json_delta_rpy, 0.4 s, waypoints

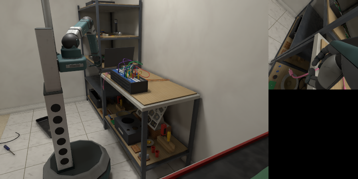R 379 479 813, 17 -9 -98, 33 94 -3, 2, tips 17 35 107, 18 59 108, 7 44 74. Base. Camera -78 -1338 1339, 40 85 -35, 91 -42 0

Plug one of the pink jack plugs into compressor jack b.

{"arm": {"position": {"x": 11.3, "y": -1.1, "z": -40.2}, "rotation": {"roll": -2.2, "pitch": -20.4, "yaw": 18.6}, "grip": 0.17, "thumb": {"thumb_x": 0.0, "thumb_y": -10.0, "thumb_z": 1.0}, "index": {"index_x": -1.0, "index_y": 9.0, "index_z": 0.0}, "middle": {"middle_x": -0.1, "middle_y": 0.1, "middle_z": 0.0}}, "base": {"forward": -0.1, "left": 0.0, "turn_left": 0.0}}
